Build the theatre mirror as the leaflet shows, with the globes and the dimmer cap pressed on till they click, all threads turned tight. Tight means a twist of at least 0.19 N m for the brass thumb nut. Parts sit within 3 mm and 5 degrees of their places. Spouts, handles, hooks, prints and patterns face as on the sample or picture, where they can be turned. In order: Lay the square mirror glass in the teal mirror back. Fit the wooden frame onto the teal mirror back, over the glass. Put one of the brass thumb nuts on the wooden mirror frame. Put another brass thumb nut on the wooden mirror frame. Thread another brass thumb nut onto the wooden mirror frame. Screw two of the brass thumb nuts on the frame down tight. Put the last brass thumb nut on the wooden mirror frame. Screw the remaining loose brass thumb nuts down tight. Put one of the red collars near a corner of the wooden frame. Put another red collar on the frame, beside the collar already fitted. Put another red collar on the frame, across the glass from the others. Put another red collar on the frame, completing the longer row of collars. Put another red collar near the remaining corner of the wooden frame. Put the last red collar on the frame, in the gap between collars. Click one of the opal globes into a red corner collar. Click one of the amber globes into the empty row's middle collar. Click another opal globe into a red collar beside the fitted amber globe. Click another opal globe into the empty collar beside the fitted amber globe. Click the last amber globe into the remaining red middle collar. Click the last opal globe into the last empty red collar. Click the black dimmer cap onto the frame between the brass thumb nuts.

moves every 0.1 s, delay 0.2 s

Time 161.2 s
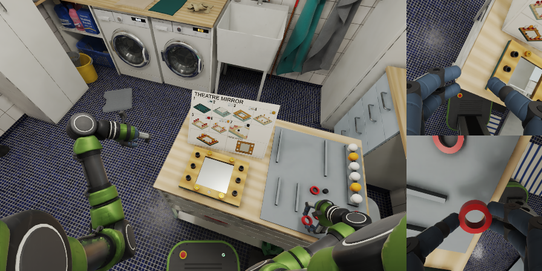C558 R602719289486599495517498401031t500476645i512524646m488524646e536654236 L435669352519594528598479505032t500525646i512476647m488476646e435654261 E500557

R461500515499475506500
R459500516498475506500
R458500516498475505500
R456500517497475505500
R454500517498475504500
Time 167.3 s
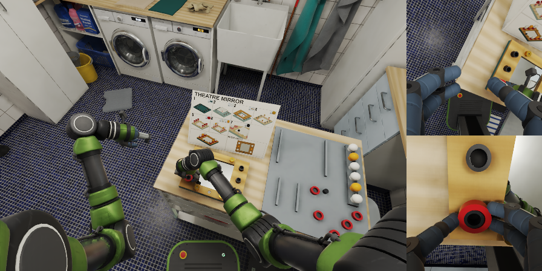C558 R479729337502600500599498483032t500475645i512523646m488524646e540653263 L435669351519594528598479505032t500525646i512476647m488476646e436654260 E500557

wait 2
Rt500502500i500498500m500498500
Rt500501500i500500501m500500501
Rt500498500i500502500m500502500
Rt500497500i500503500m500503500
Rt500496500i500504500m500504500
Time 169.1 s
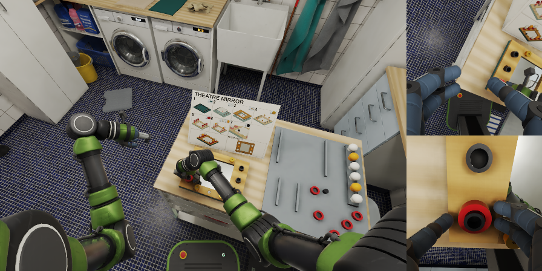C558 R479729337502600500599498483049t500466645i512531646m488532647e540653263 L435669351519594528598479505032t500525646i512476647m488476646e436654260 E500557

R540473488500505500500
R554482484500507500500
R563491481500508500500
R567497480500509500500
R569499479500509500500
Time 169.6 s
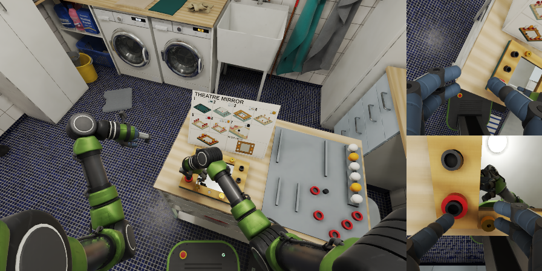C558 R491720334502600500597498478048t500467645i512531646m488532647e549655252 L435669351519594528598479505032t500525646i512476647m488476646e436654260 E500557

R569500479500509499500
R568500479500509499500
R568500480500509499500
R568500480500508499500
R568500480500508500500
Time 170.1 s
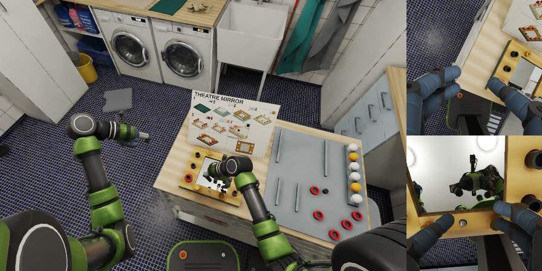C558 R518719327501600500594499466048t500467645i512532646m488532647e554655235 L435669351519594528598479505032t500525646i512476647m488476646e436654260 E500557

R568500479500509499500
R568499479500509499500
R568500479500509499500
R568500480500509499500
R568500480500509499500
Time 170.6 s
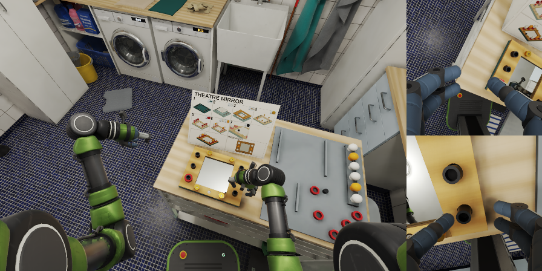C558 R545719319501600499589499455048t500467645i512532646m488532647e549654225 L435669351519594528598479505032t500525646i512476647m488476646e435654261 E500557

R569500480500508499500
R569500480499508499500
R569500480499508499500
R569500480499509499500
R570500480500509499500
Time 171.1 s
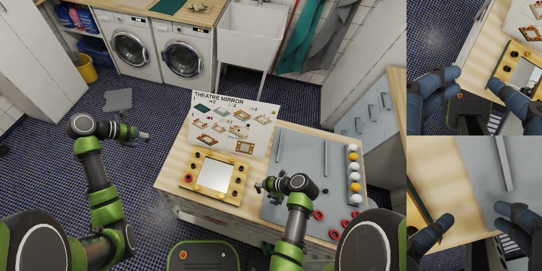C558 R569719312501600500584499446048t500467645i512532646m488532647e543653227 L435669352519594528598479505032t500525646i512476647m488476646e436654261 E500557

R570500480500509499500
R570500480500509499500
R570499480499509499500
R570499480499509499500
R567502481499508499500
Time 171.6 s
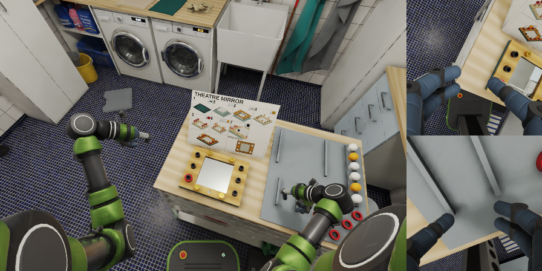C558 R599719304501600500576499435048t500467645i512532646m488532647e546655239 L435669351519594528598479505032t500525646i512476647m488476646e435654260 E500557

R563508481499508500500
R551514484500506500500
R534519489
R518518494500502499500
R507512497
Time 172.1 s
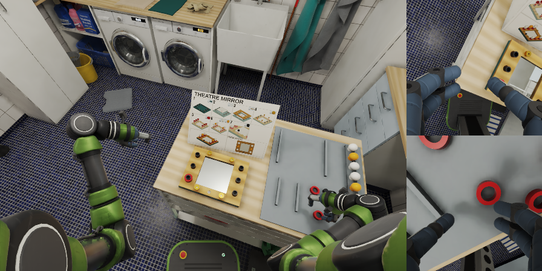C558 R622721297501600499569499428048t500467645i512532646m488532647e557655246 L435669351519594528598479505032t500525646i512476647m488476646e435654260 E500557

hold
hold
R499500499
hold
hold
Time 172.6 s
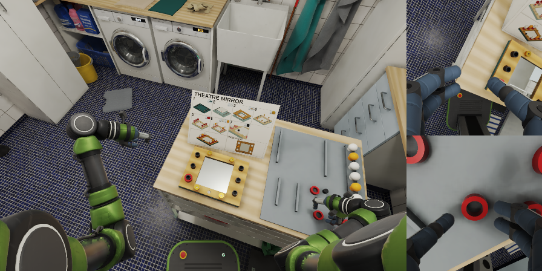C558 R626726296501600499568498426048t500467645i512532646m488532647e560655248 L435669351519594528598479505032t500525646i512476647m488476646e435654260 E500557

hold
hold
R499499499
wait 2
R498508499
R498517499
R498522499
R499521499
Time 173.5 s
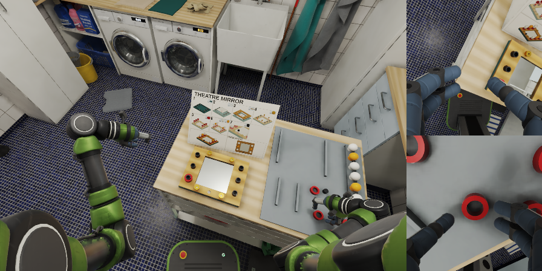C558 R626727296501600499568498426048t500467645i512532646m488532647e560655248 L435669351519594528598479505032t500525646i512476647m488476646e435654260 E500557

R500515499
hold
hold
hold
hold
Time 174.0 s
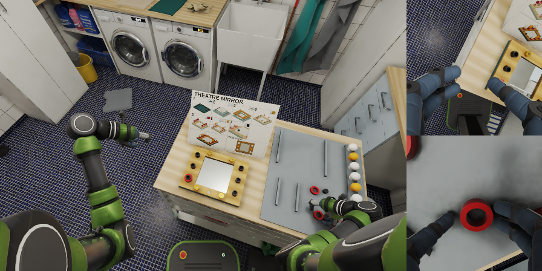C558 R626734296501600499568498426048t500467645i512532646m488532647e561655248 L435669351519594528598479505032t500525646i512476647m488476646e435654260 E500557

Rt500504500i500496500m500495499
Rt500505500
Ri500496500m500495500
Rt500505500i500496500m500496500
Rt500501500i500499500m500500501
Rt500508498i500494499m500494499
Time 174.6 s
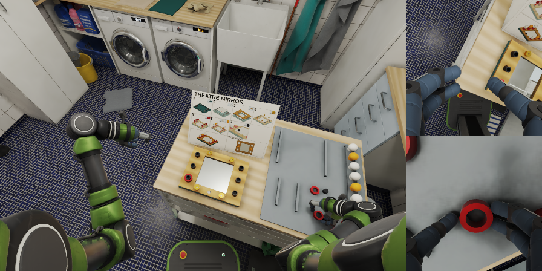C558 R626734296502600499568498426038t500472645i512527646m488527646e561655248 L435669351519594528598479505032t500525646i512476647m488476646e435654260 E500557

Rt500502500i500498500m500498500
Rt500507498i500495499m500494498
Rt500513496i500490497m500490497
Rt500515495i500488497m500489497
R499498499
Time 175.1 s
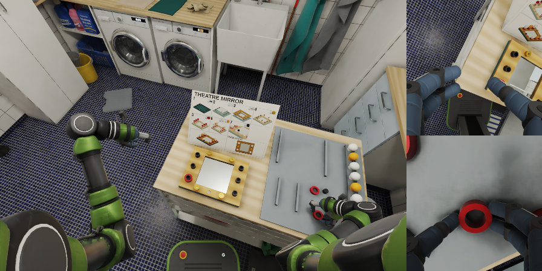C558 R626734296502600499568498426032t500476645i512525646m488524646e561655248 L435669351519594528598479505032t500525646i512476647m488476646e435654260 E500557

R499489499t500512497i500489498
R497477500t500511497i500490498m500491498
R489464504t500510497m500492498
R478457508t500508498i500492498m500493499
R462462514500499500500t500507498i500493498m500494499
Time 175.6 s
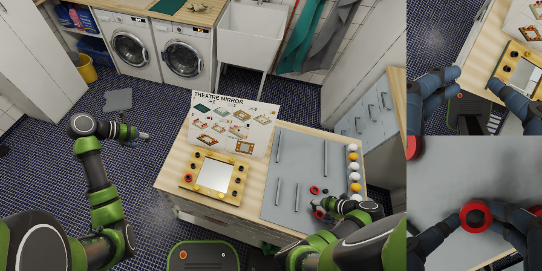C558 R625729296502600499568498426031t500477644i512525646m488523646e559655248 L435669351519594528598479505032t500525646i512476647m488476646e435654260 E500557

R449474519t500506499
R439486523500498501500i500494499m500495499
R435494525t500505499i500495499m500496499
R434498525500498501500t500505499m500497499
R434499525t500504499i500497499
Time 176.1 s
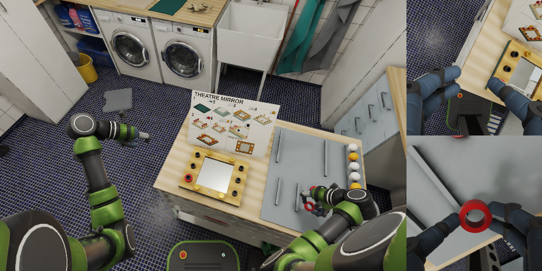C558 R609719303502600498569498427031t500476645i512525646m488523646e550655243 L435669351519594528598479505032t500525646i512476647m488476646e435654260 E500557

R434500525501498500500t500503499m500498499
R434500526501498500500
R433500525
R433500526501498501500t500505499i500495499m500496500
R433500526t500507498i500494498m500495499
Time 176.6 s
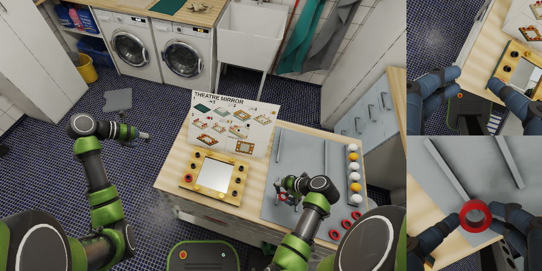C558 R580719315502600498571497429032t500475645i512525646m488524646e544654231 L435669351519594528598479505032t500525646i512476647m488476646e435654260 E500557

R434499526501498501500t500508498i500493498m500494499
R434499526
R434500526501498501500t500507499i500494499m500495499
R434500527t500506499
R434500527501498501500i500495499m500496499
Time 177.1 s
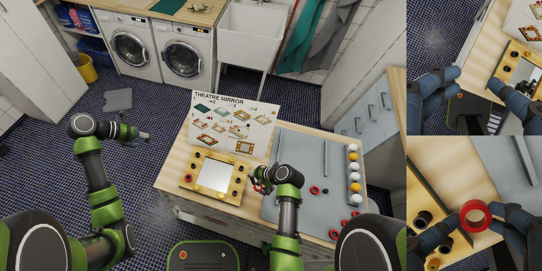C558 R554719325502600498572497431031t500476645i512525646m488523646e549654229 L435669352519594528598479505032t500525646i512476647m488476646e435654260 E500557

R433500527t500504499i500496499m500497499
R433499527501498501500t500503499i500497499m500498499
R433499526m500498500
R433499526500498500500t500502500
R433499526t500504499
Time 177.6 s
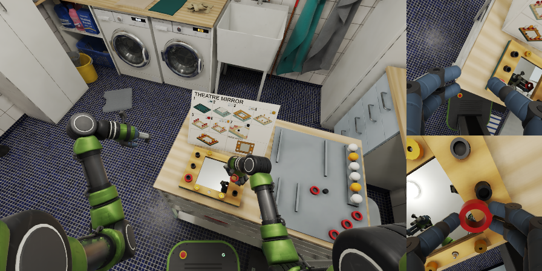C558 R527719336502600499574498433032t500475645i512525646m488524646e553655239 L435669351519594528598479505032t500525646i512476647m488476646e436654260 E500557

R433499526500498501500i500496499m500497499
R434499526501498501500
R434499526501498501500t500503499m500498499
R437501525
R442505522
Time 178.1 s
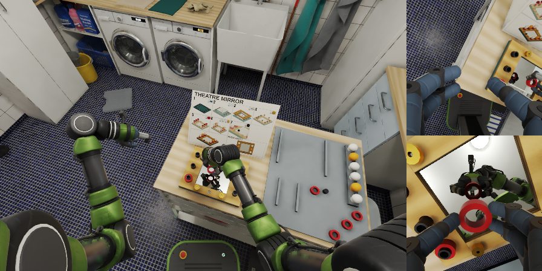C558 R501719346502600499575497434032t500475645i512525646m488524646e547655256 L435669351519594528598479505032t500525646i512476647m488476646e436654260 E500557

R455511516500499501500t500505499m500497499
R471514510t500506498i500495499m500496499
R486512505
hold
R499502500i500494499
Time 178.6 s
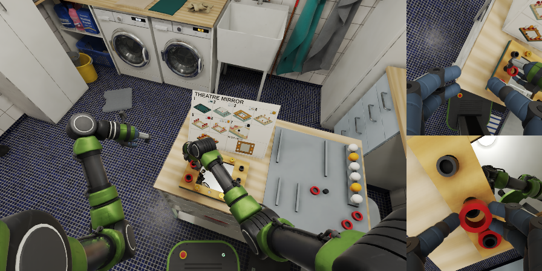C558 R484723353502600498576497435032t500476645i512525646m488524646e539651268 L435669351519594528598479505032t500525646i512476647m488476646e436654260 E500557

Rt500506499m500495499
Rt500507499i500493499
hold
Rt500506498i500494498
Rt500505499i500496499m500497500
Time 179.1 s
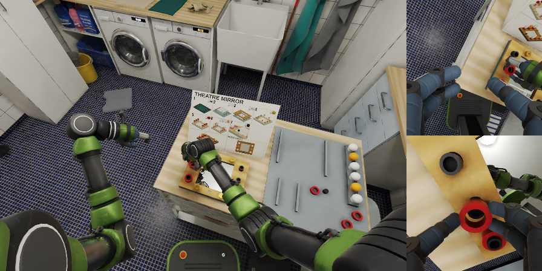C558 R483723353501600498576498435031t500476645i512525646m488523646e538651269 L435669351519594528598479505032t500525646i512476647m488476646e436654260 E500557

R502499499t500503499i500497499m500498500
hold
Rt500502499i500497499m500498499
Rt500502500
hold
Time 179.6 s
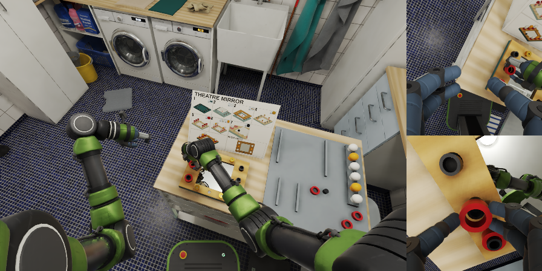C558 R484723353501600499576498435032t500475645i512525646m488524647e538651268 L435669351519594528598479505032t500525646i512476647m488476646e436654260 E500557

Rt500505499i500496499m500497499
Rt500506498i500495499
hold
R501500499t500504499i500496499
R502500499t500504499
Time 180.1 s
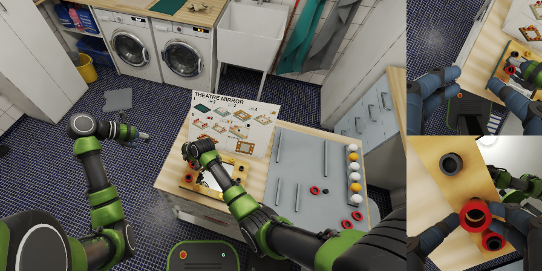C558 R484723353501600498576498435032t500476645i512525646m488524646e539651268 L435669351519594528598479505032t500525646i512476647m488476646e436654260 E500557

R502501498t500505499i500495499
R502502498
R501503499
hold
R500502500
R500501499
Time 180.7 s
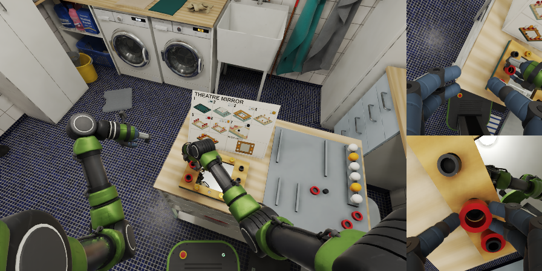C558 R484724353501600498576498435032t500476645i512525646m488524646e539651268 L435669351519594528598479505032t500525646i512476647m488476646e436654260 E500557

hold
R501500498
R502500498
R502500499
hold
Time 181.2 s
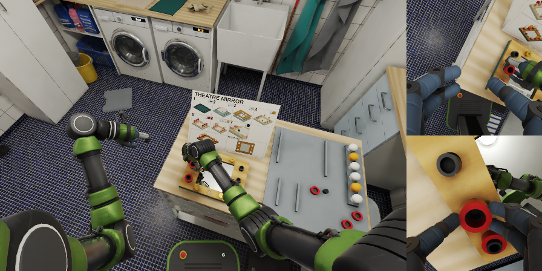C558 R484725353501600498576498435032t500476645i512525646m488524646e539651268 L435669351519594528598479505032t500525646i512476647m488476646e436654260 E500557

R501502500
R500503499
hold
Rm500497500
hold
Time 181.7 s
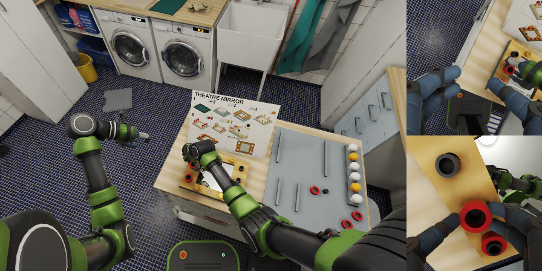C558 R484726353501600498576498435032t500476645i512525646m488524646e538651269 L435669351519594528598479505032t500525646i512476647m488476646e436654260 E500557

hold
R501503499t500504499
R501507499i500496499m500498499
R501509499t500503499
R501509499i500497499
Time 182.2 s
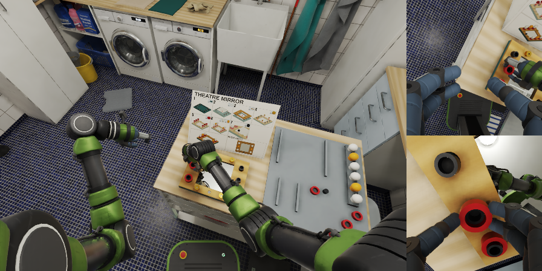C558 R484727353501600498576498435032t500476645i512525646m488524647e538651269 L435669351519594528598479505032t500525646i512476647m488476646e436654260 E500557

Ri500496499
R501503499t500505499i500495499m500497500
Rt500507499i500494499m500496500
Rt500507498m500495499
Rm500496499
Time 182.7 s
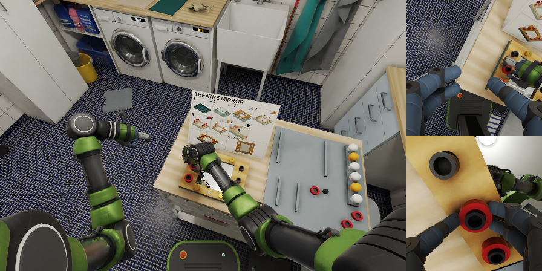C558 R484729353501600498576498435032t500476645i512525646m488524647e538651269 L435669351519594528598479505032t500525646i512476647m488476646e436654260 E500557

Rt500504499i500495499m500497499
Rt500502499i500497499m500498499
Rt500501500i500499500m500499500
Rt500499500i500501500m500501500
Rt500498500i500502500m500502500
Rt500497500i500504500m500504500
Rt500496500i500505500m500505500
Rt500494500i500505500m500507500
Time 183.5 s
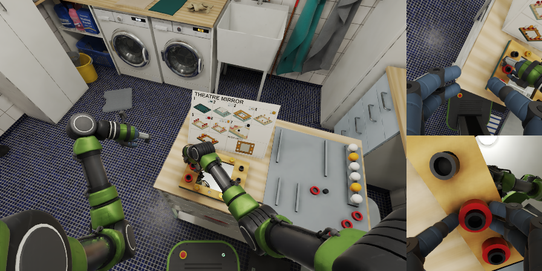C558 R484729353501600499576498435036t500473645i512527646m488525647e538651270 L435669351519594528598479505032t500525646i512476647m488476646e436654260 E500557

hold
Rm500503500
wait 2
Rt500499500
R501497499
R501488499
R504478497
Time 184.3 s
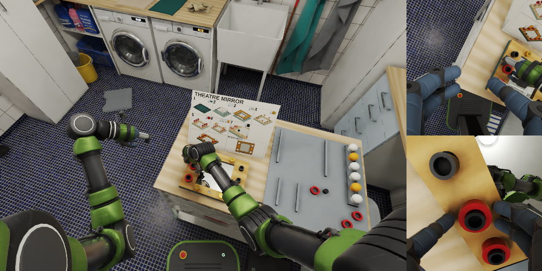C558 R484730353501600498576498435048t500467645i512532646m488532647e538651269 L435669351519594528598479505032t500525646i512476647m488476646e436654260 E500557

R516471491499501501500
R532470484498502502500
R548478476497503502500
R558487470496504503500
R564495467496505503500
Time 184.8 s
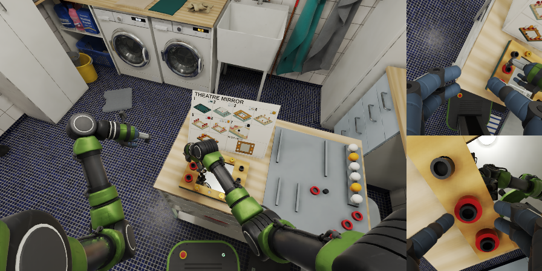C558 R490721350500600498576498435048t500467645i512532646m488532647e544653262 L435669351519594528598479505032t500525646i512476647m488476646e436654260 E500557

R566498466496505503500
R567499466497505503500
R566500466497505503500
R566500466497505503500
R566500466497505502500
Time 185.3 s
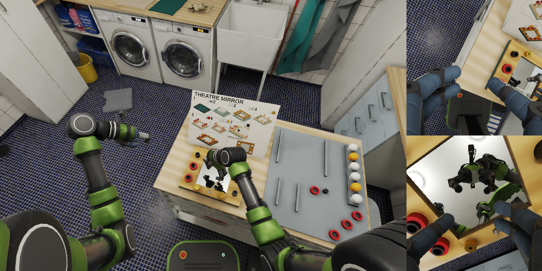C558 R512719339496600493572498430048t500467645i512532646m488532647e551655248 L435669351519594528598479505032t500525646i512476647m488476646e436654260 E500557

R566500466497505502500
R566500466498504502500
R566500466498504501500
R565499466499505500500
R565500466499505500500
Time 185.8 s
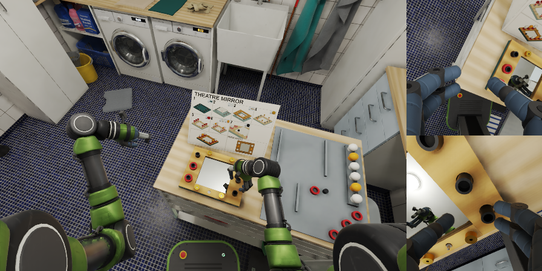C558 R541719325490599490566499425048t500467645i512532646m488532647e551654231 L435669351519594528598479505032t500525646i512476647m488476646e435654260 E500557

R566500466499505500500
R566500466499505499500
R566500466500504499500
R566500466500504498500
R567500466501504497500
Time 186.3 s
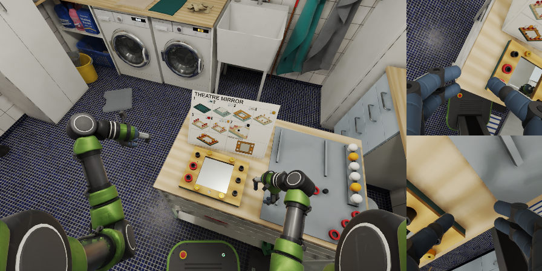C558 R567719312489599490561499421048t500467645i512532646m488532647e543654228 L435669352519594528598479505032t500525646i512476647m488476646e435654261 E500557

R567500466501505497500
R567500466501505496500
R567500466501505496500
R567500465501505496500
R567500465501505496500
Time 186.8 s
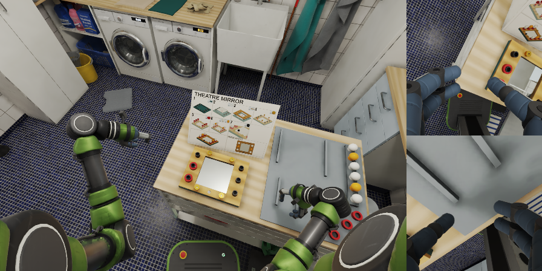C558 R592719299491599493556499417048t500467645i512532646m488532647e541654236 L435669352519594528598479505032t500525646i512476647m488476646e435654260 E500557

R567500465501504495500
R567499466502504495500
R566500466502504495500
R563505467502505495500
R557511469501504495500
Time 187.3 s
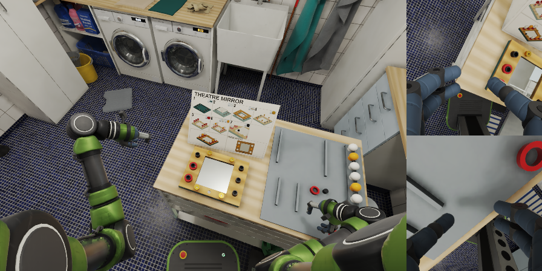C558 R619719286496600496550499414048t500467645i512532646m488532647e551655244 L435669351519594528598479505032t500525646i512476647m488476646e435654260 E500557

R542517477501503496500
R526520486500502497500
R511516493
R504509497
hold
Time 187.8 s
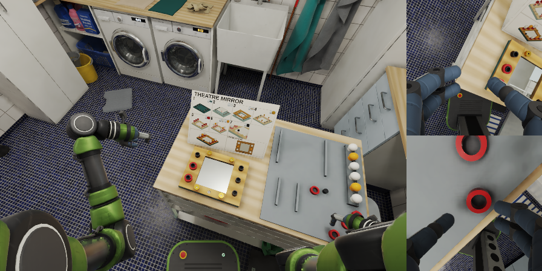C558 R637725277500600498546499411048t500467645i512532646m488532647e561655246 L434669352519594528598479505032t500525646i512476647m488476646e435654261 E500557

hold
hold
hold
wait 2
R499500499
R498500499
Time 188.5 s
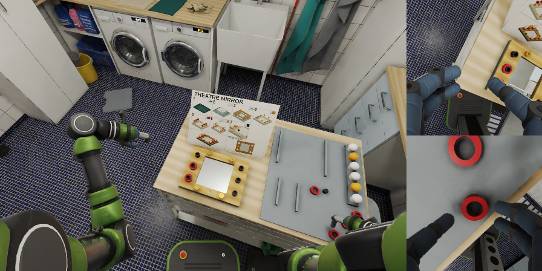C558 R637726276501600498546498411048t500467645i512532646m488532647e562655246 L435669352519594528598479505032t500525646i512476647m488476646e435654261 E500557

hold
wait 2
R499508499
R499516499
R499522499
R499521499
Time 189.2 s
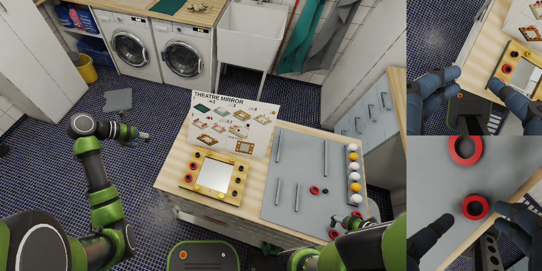C558 R637727276501600498546498411048t500467645i512532646m488532647e561655246 L435669352519594528598479505032t500525646i512476647m488476646e435654261 E500557

R500515499
hold
hold
hold
hold
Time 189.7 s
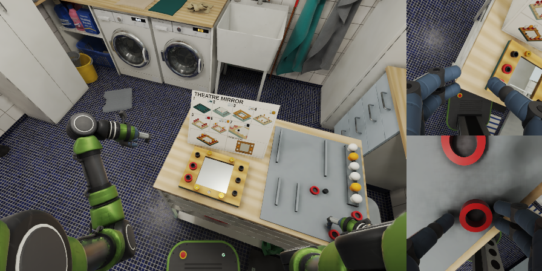C558 R637734276501600498546498411048t500467645i512532646m488532647e563655246 L435669352519594528598479505032t500525646i512476647m488476646e435654261 E500557

Rt500504500i500496500m500495500
Ri500495500
Rt500505500m500495500
Rt500504500i500495500m500495500
Rt500504500
Rt500507499i500494499m500494499
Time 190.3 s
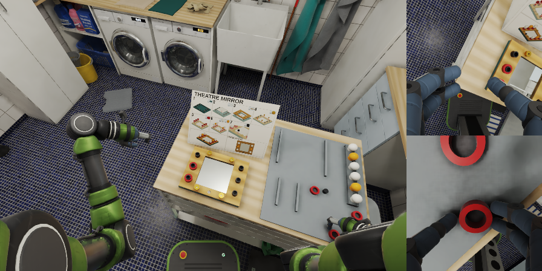C558 R637734276501600498546498411038t500472645i512527646m488526647e563655246 L435669352519594528598479505032t500525646i512476647m488476646e435654261 E500557

Rt500502500i500499500m500499500
Rt500504499i500497499m500496499
R499498500t500508498i500494499m500492498
R498489500t500510497i500492498m500490497
R495478501t500509497i500493498m500492497
R484470506498498501500t500508498i500494499m500492498
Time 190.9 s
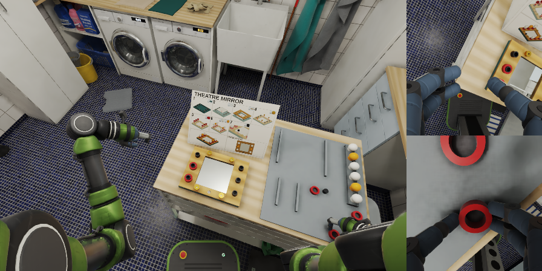C558 R637734276501600498546498411032t500475645i512523646m488524647e563655246 L435669352519594528598479505032t500525646i512476647m488476646e435654261 E500557

R470467512495496502500t500506499i500495499m500493499
R454475518492494502500
R443484523491493502500i500496499
R436493526490493502500t500505499i500497500m500495499
R434497527491494503500t500504499i500498500m500496499
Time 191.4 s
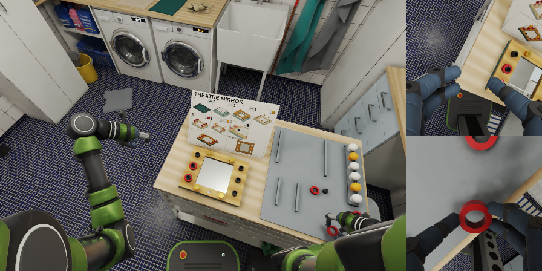C558 R627724281500600492550494414031t500475645i512523646m488523647e553655245 L435669352519594528598479505032t500525646i512476647m488476646e435654261 E500557

R434498527492495502500t500503500i500499500m500497499
R434499526494496502500t500502499
R434499526495497502500m500498499
R434499526497498501500t500501500i500500499
R434499526t500502500
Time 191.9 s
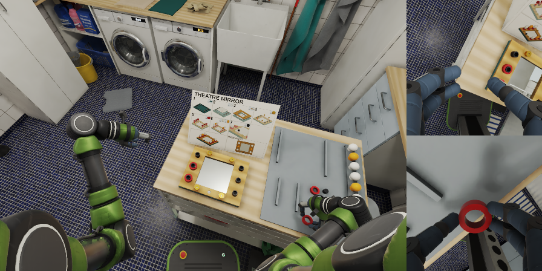C558 R602722291499598480557485419033t500474645i512523647m488524647e542655236 L435669351519594528598479505032t500525646i512476647m488476646e435654260 E500557

R434499526t500505499i500497499m500495499
R434499526502501501500t500507498i500496499m500494499
R433499526504502501500
R434499526506504500500
R433499526508505500500t500505499
